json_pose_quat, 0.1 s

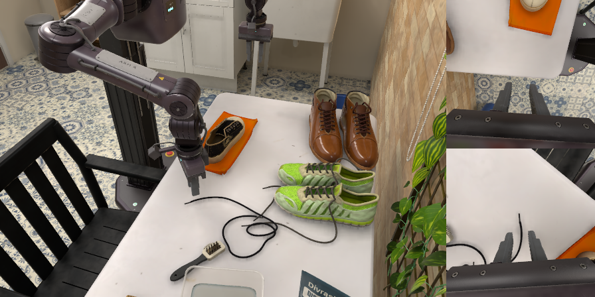R 376 -492 57, 1 0 -100, -62 78 0, 26. L 400 60 187, 0 0 -100, -100 0 0, 30. Camera 698 -1146 775, -26 73 -63, 95 32 -2
{"right": {"position": [0.376, -0.492, 0.057], "rotation": [0.003, -0.328, 0.945, 0.001], "gripper": 0.026}, "left": {"position": [0.400, 0.060, 0.187], "rotation": [0.000, 0.707, -0.708, -0.002], "gripper": 0.030}}

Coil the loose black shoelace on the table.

{"right": {"position": [0.376, -0.492, 0.038]}, "left": {"position": [0.400, 0.060, 0.186]}}
